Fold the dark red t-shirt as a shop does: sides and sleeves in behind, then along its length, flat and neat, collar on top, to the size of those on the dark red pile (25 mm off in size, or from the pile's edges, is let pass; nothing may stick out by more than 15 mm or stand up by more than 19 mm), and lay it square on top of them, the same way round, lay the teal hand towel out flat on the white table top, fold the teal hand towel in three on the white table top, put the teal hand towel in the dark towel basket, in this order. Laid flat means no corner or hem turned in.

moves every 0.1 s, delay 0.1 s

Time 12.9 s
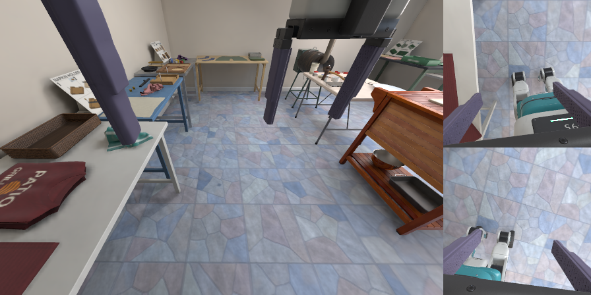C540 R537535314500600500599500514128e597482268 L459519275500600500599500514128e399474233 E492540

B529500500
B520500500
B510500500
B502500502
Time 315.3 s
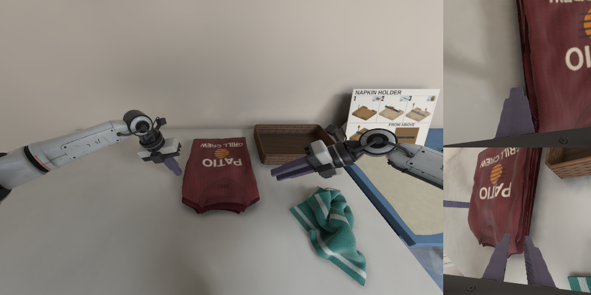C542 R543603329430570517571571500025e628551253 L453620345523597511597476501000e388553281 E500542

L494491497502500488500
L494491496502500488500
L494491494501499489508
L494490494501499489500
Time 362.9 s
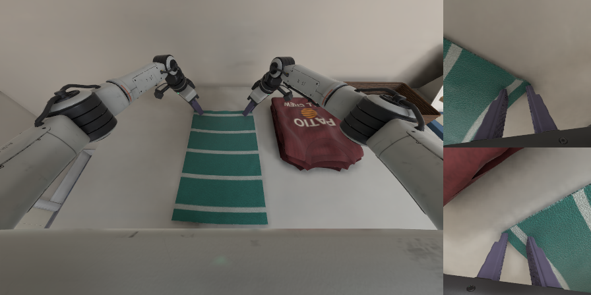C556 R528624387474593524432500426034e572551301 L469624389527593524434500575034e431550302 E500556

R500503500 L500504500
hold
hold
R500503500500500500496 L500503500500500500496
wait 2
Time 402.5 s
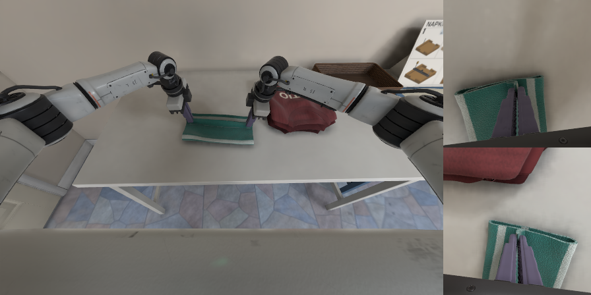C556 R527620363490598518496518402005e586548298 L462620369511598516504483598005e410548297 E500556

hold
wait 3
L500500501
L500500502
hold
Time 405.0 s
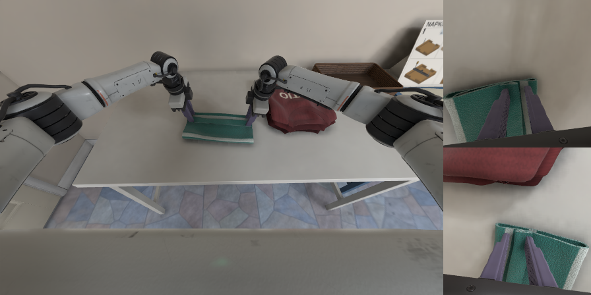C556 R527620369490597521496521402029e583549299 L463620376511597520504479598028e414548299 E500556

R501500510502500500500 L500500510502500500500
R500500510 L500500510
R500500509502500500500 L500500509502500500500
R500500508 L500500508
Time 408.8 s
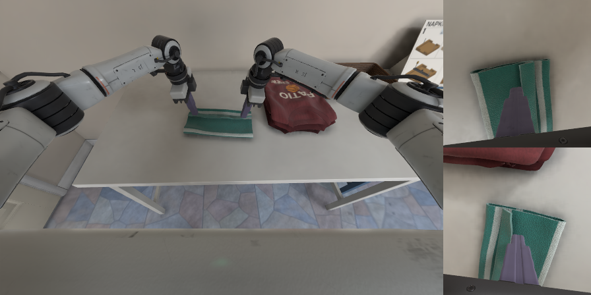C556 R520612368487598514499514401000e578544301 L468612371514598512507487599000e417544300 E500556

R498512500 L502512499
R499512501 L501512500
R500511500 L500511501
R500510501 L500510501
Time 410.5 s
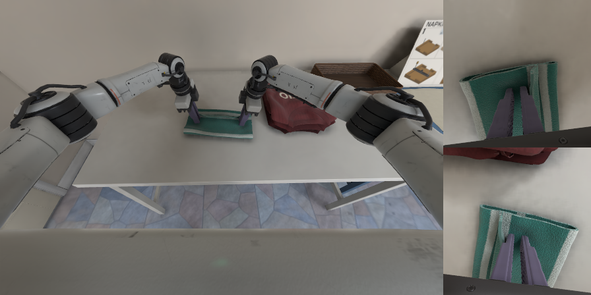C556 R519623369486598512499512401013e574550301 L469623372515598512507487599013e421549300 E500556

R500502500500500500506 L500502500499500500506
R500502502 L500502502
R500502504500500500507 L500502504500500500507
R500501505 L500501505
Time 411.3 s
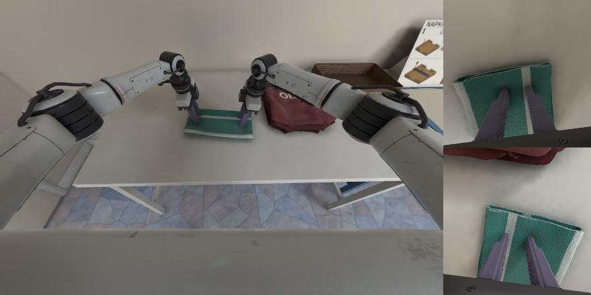C556 R519622371486598512499512401031e572549302 L469622375515598511507488599031e424548301 E500556

R500501504500500500506 L500502504500500500506
R501501505 L500501504
R501502504500500500506 L500501504500500500506
R500501504 L500502504
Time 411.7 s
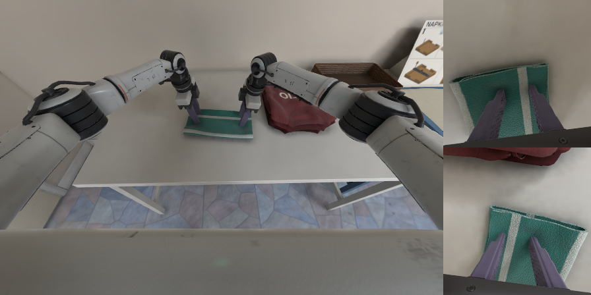C556 R519622372486598512499512401044e570549302 L469622376515598511507488599043e426548302 E500556

R500501504500500500506 L500502504501500500506
R500501505 L500501505
R500502504500500500506 L500502504500500500506
R501501504 L500501505
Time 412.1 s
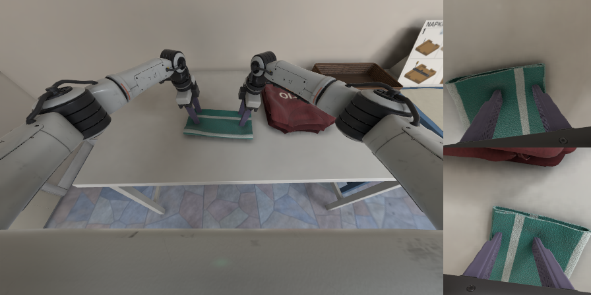C556 R519622374486598512499512401056e568549303 L470622377515598511508488599056e429548302 E500556

R501501504501500500505 L500502504500500501505
R500501505 L500502504
R500502504 L500501504501500500500
R500501504 L500501504
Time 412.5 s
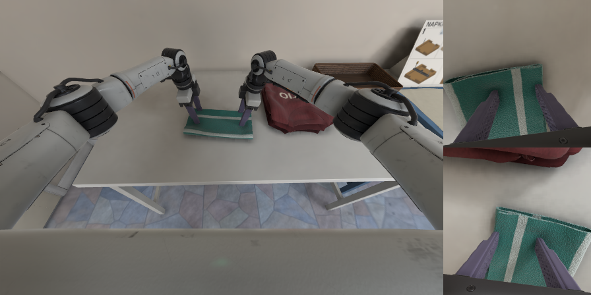C556 R519622375486598512499512401066e567548303 L470622379515598510508489599066e432547303 E500556

R500501504 L500502504
hold
hold
hold
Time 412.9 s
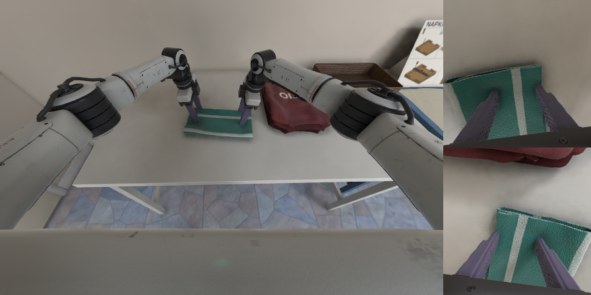C556 R519622376486598512499512401066e565548303 L470622380515598511508488599066e434547303 E500556

R501496502 L500496502
R501490502 L500490501
R500487501 L500487501
R500486499 L500485500
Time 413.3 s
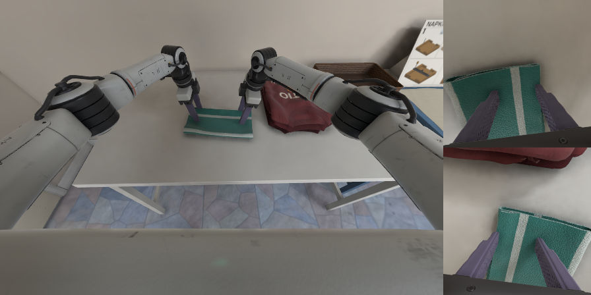C556 R519620376486598512499512401066e566547303 L470620380515598511508488599066e433546303 E500556

R501485499 L500485499
R502485498 L498486498
R502485495 L496485495
R505485493 L494484492501500500500
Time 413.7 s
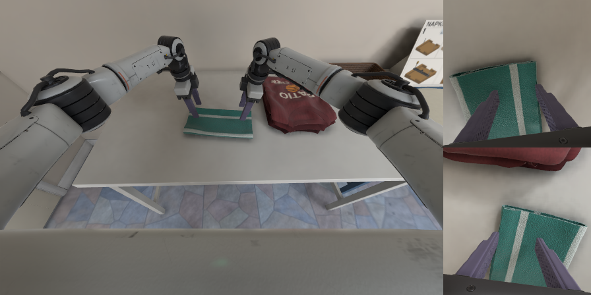C556 R520613376486598513499513401066e568544303 L469613379515598511508488599066e430543303 E500556

R507484491501500500500 L493484490
R507484489 L492485488
R508484487 L491484487
R509485487 L490485487
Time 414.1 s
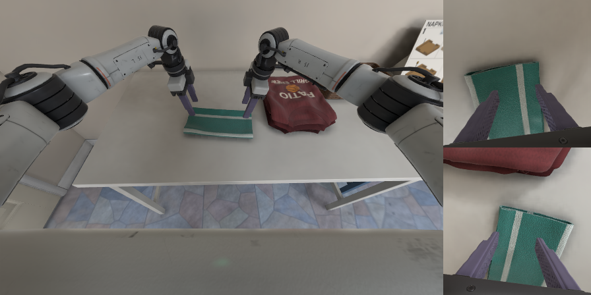C556 R522606372486598514499514401066e576542302 L466606375515598513508486599066e419541301 E500556

R505491492500500500500 L493491492
R501497497 L498497497
L500501500500500500500
hold
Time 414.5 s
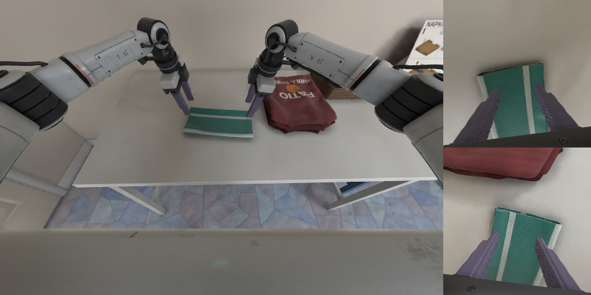C556 R525602368486598514499514401066e582540301 L464602372515598512508486599066e413539300 E500556

hold
R501505488498501501487 L513505488498500499487
R502511477497502501473 L525510477497501498473
R503513475497502502500 L527512474496501499500
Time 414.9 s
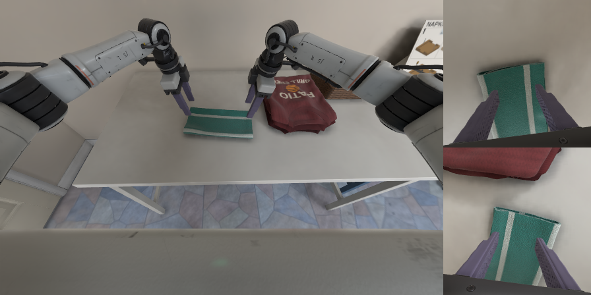C556 R525603366486598513499513401066e583541300 L466603370515598512507487599066e413540300 E500556

R502512477496501502470 L524511477496500499468
R501512479496501502500 L522512479496500498500
R501513481496502502487 L519513481496500498487
R501513485496502502500 L516513484496500498500
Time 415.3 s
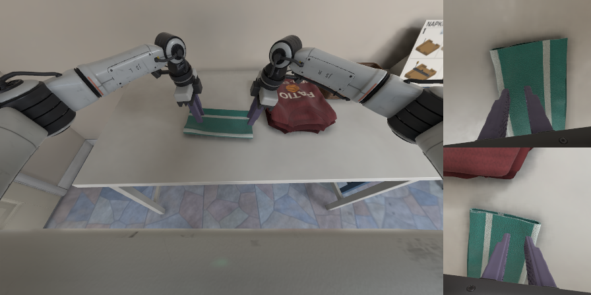C556 R526608356483598508496508400027e590545297 L477608359517598506508492599027e414544300 E500556

R500513488496502502487 L514513488496500498486
R500513491496502502500 L509513492496500498500
R500513494497501502500 L505513494497500499500
R500514497498500501500 L502514497498500499500
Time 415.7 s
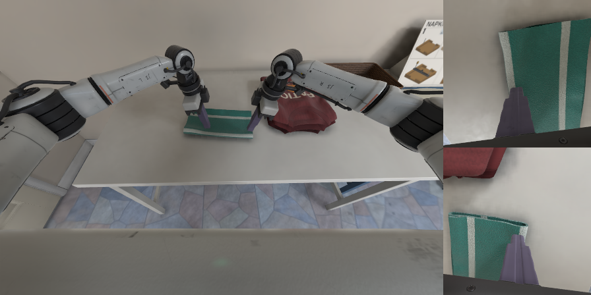C556 R526614350480598503493502400000e592548295 L483614354520598500508498600000e417547300 E500556

R500515499 L501515499
R500515500 L500515500
R500512501 L500512500
R500507501 L500507500
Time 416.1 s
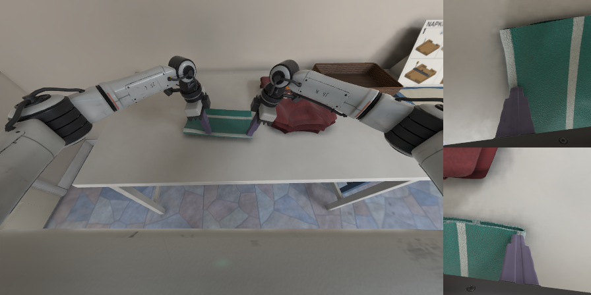C556 R526621349480598502493500400000e592551294 L483621353521598498508500600000e418550299 E500556

hold
R498495500 L498496501
R496488500 L496489501
R494485500 L493485501
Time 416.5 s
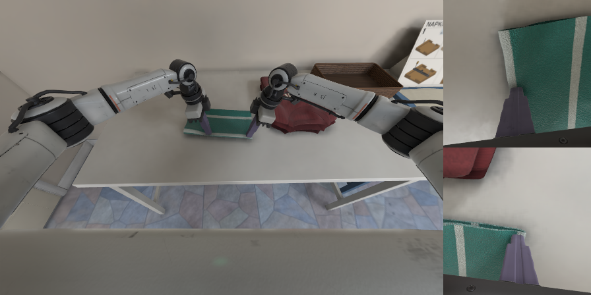C556 R526622349480598502492500400000e592551294 L483621353521598498508500600000e418551299 E500556

R491485500 L491485501
R484491501 L484491502
R478497501 L477497503
R473500502 L471500505
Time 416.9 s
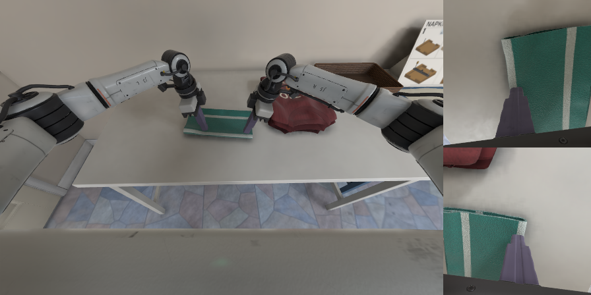C556 R521616350479598502493500400000e589549296 L478616353521598499508500600000e414548299 E500556

R470500502 L469500505
R474500502 L473500503
R481501501 L481501502
R491506501 L490506501
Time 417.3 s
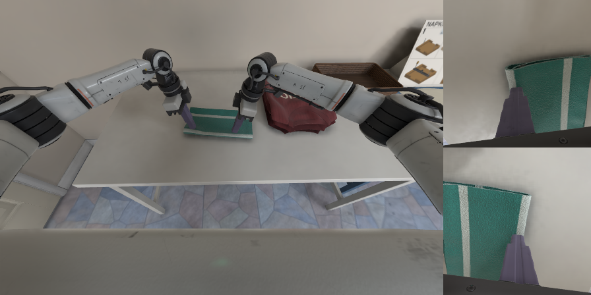C556 R509616350480598501493500400000e580549300 L466616355521598499508500600000e407548296 E500556

R498511501 L497511501
R500514500 L500515501
R500514500 L501514500
R500510500 L500509499
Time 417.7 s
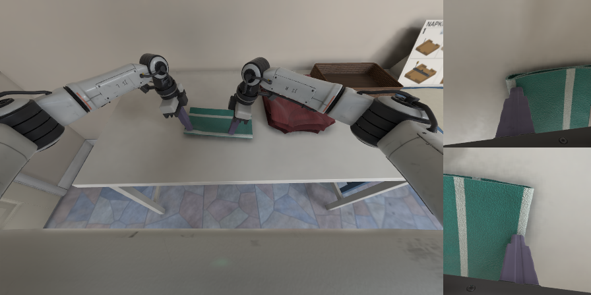C556 R507620351480598502492500400000e577551300 L463620356521598498508500600000e406549295 E500556

L500504500
R500498500 L500498500
R500493500 L500494500
R500488500 L500488501
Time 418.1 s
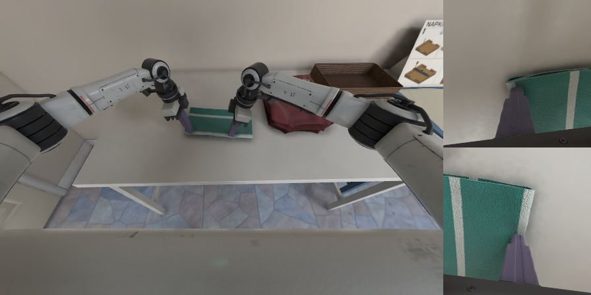C556 R507622351480598502493500400000e577552300 L463622355521598498508500600000e406550295 E500556

R500484500 L500484500
R500483500 L500483500
R500484500500500500514 L500484500500500501514
R503487500500500499500 L501487500500500502500
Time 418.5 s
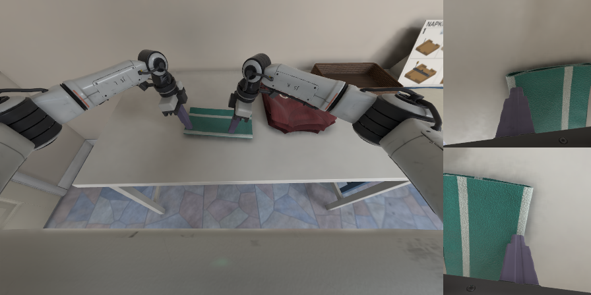C556 R507616351480598502493500400000e578549300 L463616356521598499508500600000e405548295 E500556

R505490500500500497528 L501490500500501503528
R508492500499499497500 L503492500500501503500
R512493500499499497534 L504492500500500503514
R516493501500499497500 L506493501500500503500
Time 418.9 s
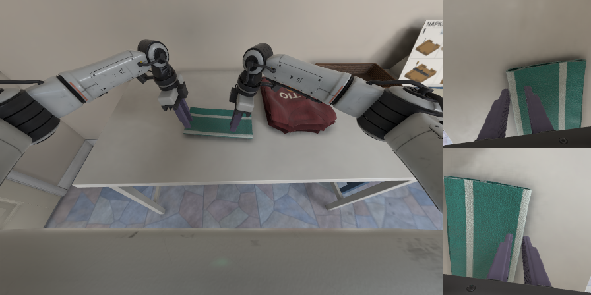C556 R509611350483598501493500400028e578546301 L464611355517598499508500600028e407545297 E500556

R518493500500499496514 L508493501501501504514
R519494500499499496500 L508494500501501504500
R519496500499498497500 L508495501500501503500
R513498501500499498500 L505498501
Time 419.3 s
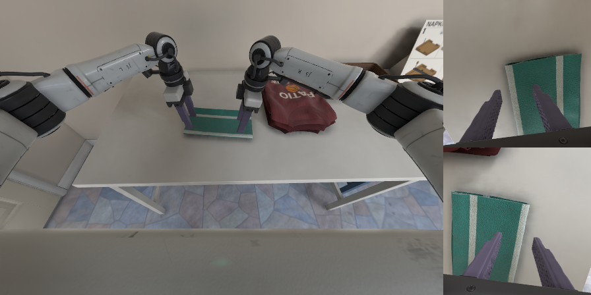C556 R516608351488599501495500400056e581543300 L467608356512599499509500600056e411542299 E500556

hold
hold
hold
R500508500501500500500 L501508500502500500500
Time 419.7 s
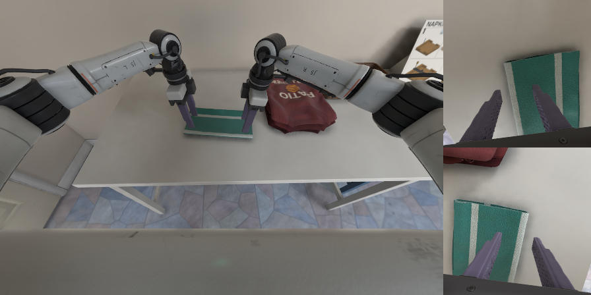C556 R520607351490599500496500400056e583543300 L468607356511599499510500600056e413542299 E500556

R500516500503500499500 L501516499503500500500
R500519501504501499500 L501519499503500500500
R500517501503501500500 L501517500504500500500
R500515501503501500500 L501515500504500500500
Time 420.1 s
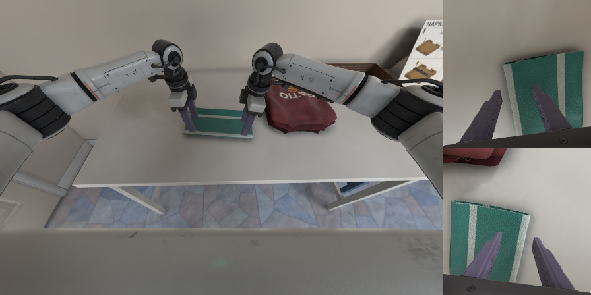C556 R520613351491599504495504400056e583545299 L469613356510599502510497599056e411544298 E500556

R500514501504501499500 L501513500503500500500
R500512500504500499500 L501512500503499500500
R500510500503500499500 L500511501503500501500
R500509501 L500509501502500500500
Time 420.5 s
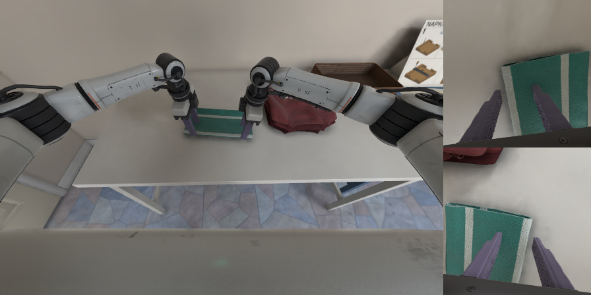C556 R520619351492599509494509401056e584548298 L469619356510599508509491599056e410547297 E500556

R499509500 L500509500501500500500
R500508500 L500508500
R500507500 L501506500
R500505500 L500505500
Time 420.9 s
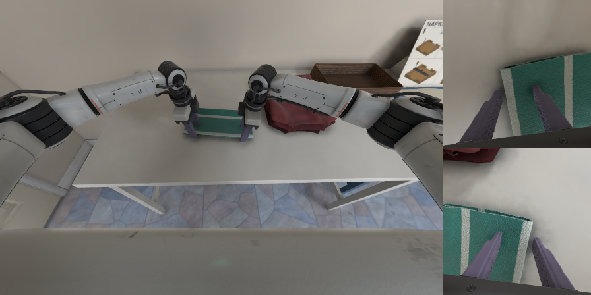C556 R520623351492599511494510401056e584550298 L469623356510599510510489599056e409549297 E500556

R500503500 L499504500
hold
hold
R500502500500500500495 L500502500499500500495
hold
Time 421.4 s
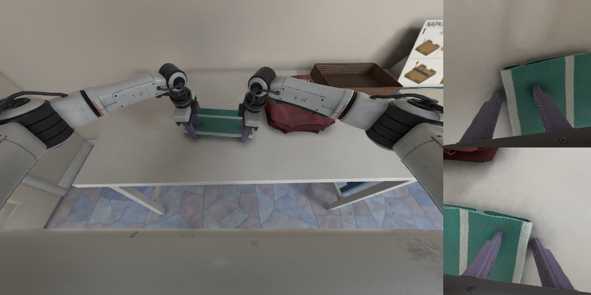C556 R520624352492599511494511401056e584550298 L469624356510599510510489599056e409550297 E500556

hold
hold
R500501500499500500495 L499501499500500500495
L499501500
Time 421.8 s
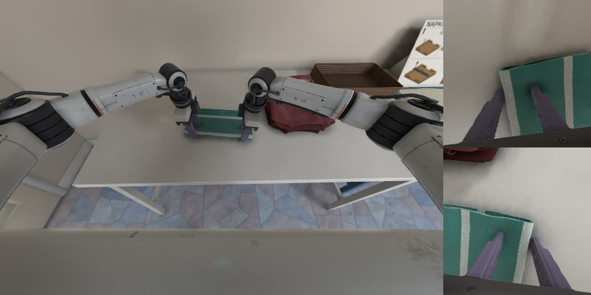C556 R520624352492599512494511401051e584550298 L469624356510599510510489599051e410550297 E500556

R500501501499500500494 L500502501499500500494
R500501502 L500502502
R500501502500500500495 L500501502499500500495
R500501503 L500501503
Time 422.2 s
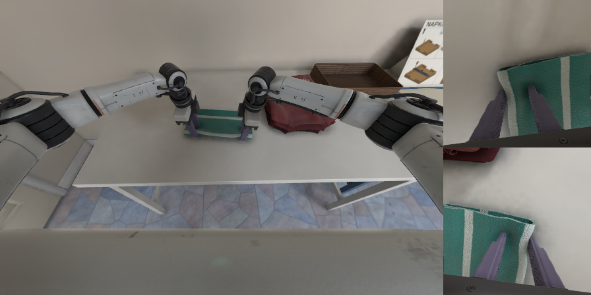C556 R520624352492599511494510401040e583550298 L469624357510599510510489599041e410550297 E500556

R501502503500500500495 L500502503500500500494
R501501504 L500501503
R501501503499500500494 L500502502499500501495
R501501504 L500501503
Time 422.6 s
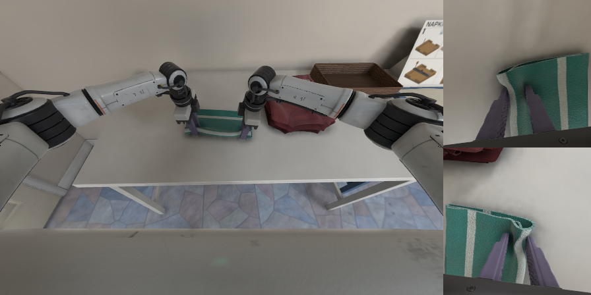C556 R520624353492599512494511401031e583550299 L469624358510599510510489599030e411550297 E500556

R501502503500500500494 L500502503500500500495
R501501503 L500502503
R501502503500500500493 L499501503499500500492
R501502504 L499501504
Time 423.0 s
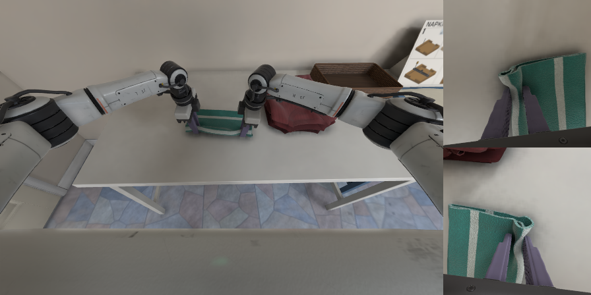C556 R520624354492599511494511401021e582550299 L470624359510599510510489599022e412550298 E500556

R501502504500500500492 L499502504500500501491
R502502504
R502503504500500499494 L499502503500500500492
R501503503499500499495 L499502503499500500492
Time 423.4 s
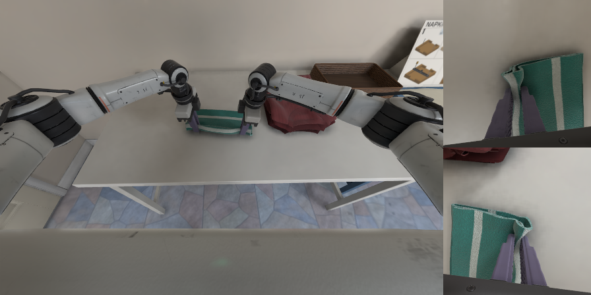C556 R520623356491599511494511401011e582550299 L470623360510599510510489599015e413549298 E500556

R501503502499500500495 L499502502499500500493
R501503502500501500495 L500502502500500500493
R501504501500501500495 L499502501500500500493
hold
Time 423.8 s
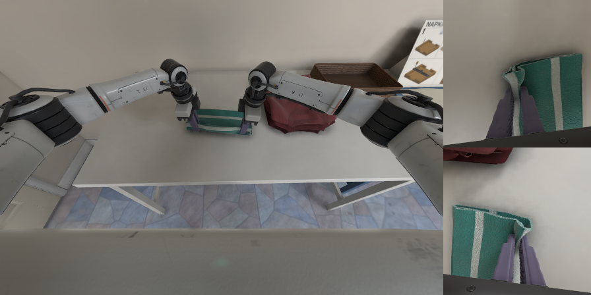C556 R520623357492599511494510401010e581550299 L470623361510599510510489599013e413549298 E500556

hold
L499503500499500501500
hold
hold
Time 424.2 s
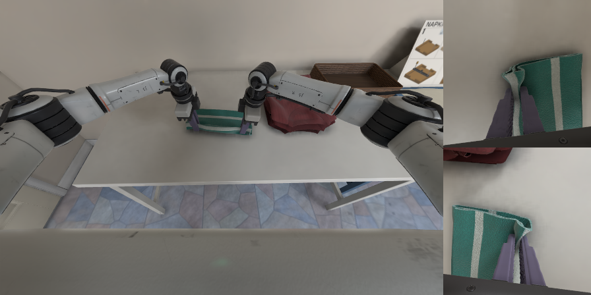C556 R520623357491599511494510401009e581550299 L470623361510599510510489599013e413549298 E500556

hold
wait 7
R501497505502500500500 L499496505502500500500
R500491509504500500500 L499490509504499499500
R500486511505500500500 L499486510504499498500
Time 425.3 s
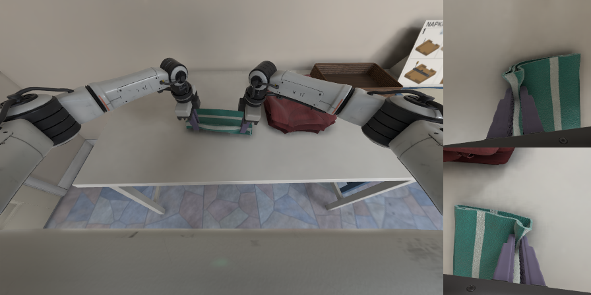C556 R520622358491599513494512401009e582549299 L470622362510599512509487599012e413549298 E500556

R500484510506500501500 L500484509505500498500
R500482508506501501500 L500481508505500499500
R500481507506501501500 L500481506505500499500
R500481505505500500500 L500481504505500498500
